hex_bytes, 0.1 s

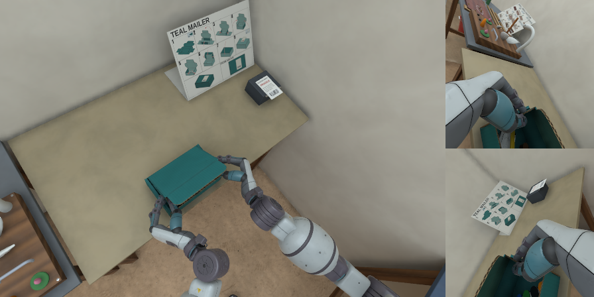R 114 827 314, -89 29 34, 42 24 88, 4, tips 22 43 154, 30 67 155, 6 68 155. L -57 827 172, -16 30 94, 94 -26 24, 5, tips 21 -42 154, 30 -66 155, 6 -68 155. Base. Camera 950, 15 90 41, 99 -16 0

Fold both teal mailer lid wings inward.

7FE7FA7FC7FD80F808FF28008008008008008008008008007FC804802800800800FFD800800800800800800800800800800800800
